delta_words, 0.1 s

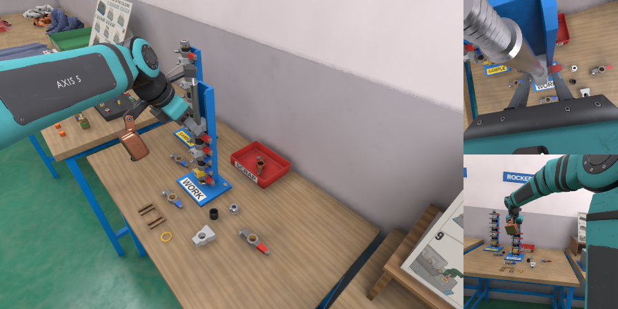R -108 389 568, 39 87 32, 64 0 -77, 46. Base. Camera 633, 0 65 76, 100 0 0

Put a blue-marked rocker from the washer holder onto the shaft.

R left 40 down 5 near 34 tipaway 0 open 15 B500500500
